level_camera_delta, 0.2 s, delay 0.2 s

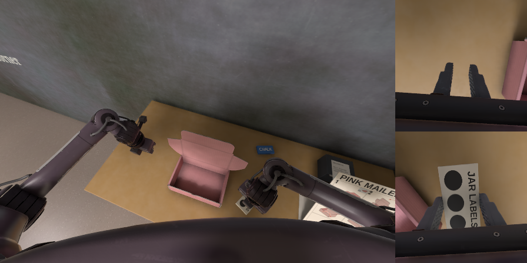R 211 689 148, 13 98 12, 66 1 -75, 55. L -228 662 354, 6 98 19, 95 0 -32, 24. Base. Camera 803, 0 82 57, 100 0 0

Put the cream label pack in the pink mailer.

R456496490499490500498 L500500500 B500500500
